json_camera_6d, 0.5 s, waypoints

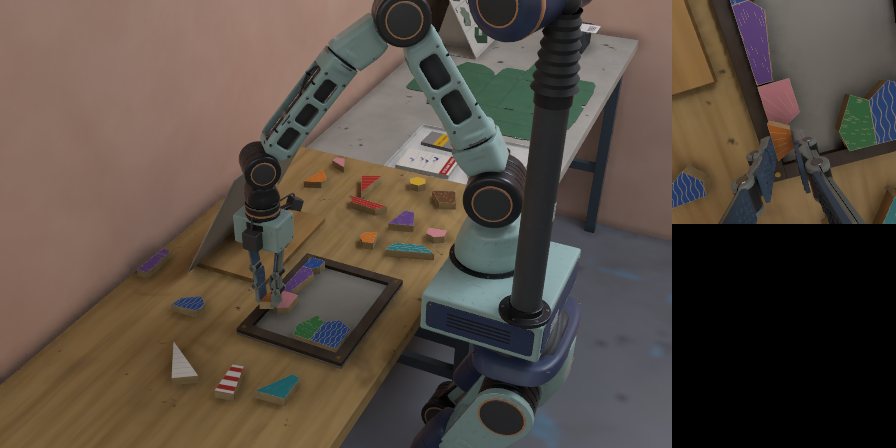R -130 133 1694, 1 84 54, 89 24 -40, 21. Base. Camera 1086, -1 -84 -54
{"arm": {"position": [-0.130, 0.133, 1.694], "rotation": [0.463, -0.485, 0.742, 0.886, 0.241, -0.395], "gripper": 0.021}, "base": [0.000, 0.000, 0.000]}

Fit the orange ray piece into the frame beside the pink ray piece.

{"arm": {"position": [-0.132, 0.136, 1.692], "rotation": [0.462, -0.484, 0.744, 0.887, 0.243, -0.393], "gripper": 0.016}, "base": [-0.001, 0.000, 0.000]}
